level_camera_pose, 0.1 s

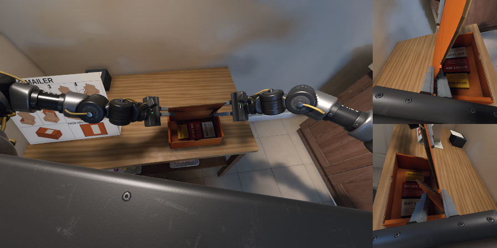R 129 530 372, -81 54 23, -9 -49 86, 28. L -57 528 362, 78 51 36, 8 49 -87, 7. Base. Head 8 60. Camera 1482, 0 87 50, 100 0 0
R532633343419554523491451586028 L486632341578551536508549413007 B500500500 E500500

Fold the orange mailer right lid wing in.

R537631343430566529492453588029 L486633339578549539508554416005 E499500
